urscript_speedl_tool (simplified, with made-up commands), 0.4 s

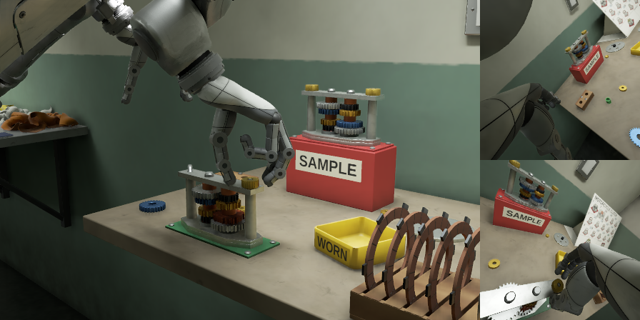R 11 193 739, 0 100 0, 99 0 10, 38, tips 14 23 134, 26 78 135, 6 78 135, -11 44 72. L -166 114 1059, 0 100 0, -92 0 -39, 104, tips 9 10 133, 25 -112 135, 6 -113 135, -11 -113 131. Camera 303, 0 23 97, 100 1 0

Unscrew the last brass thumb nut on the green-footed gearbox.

right: speedl(in_tool([0.044, -0.076, 0.000, 0.00, 0.00, 0.00]), a=5)
right: rq_move(161)
right: set_thumb([0.000, 0.000, 0.000])
right: set_index([0.000, 0.000, 0.000])
right: set_middle([0.003, 0.000, 0.001])
right: set_ring([0.000, 0.000, 0.000])
left: speedl(in_tool([-0.001, -0.001, 0.001, 0.00, 0.00, 0.00]), a=5)
left: rq_move(0)
left: set_thumb([0.000, 0.000, 0.000])
left: set_index([0.000, 0.000, 0.000])
left: set_middle([0.000, 0.000, 0.000])
left: set_ring([0.000, 0.000, 0.000])
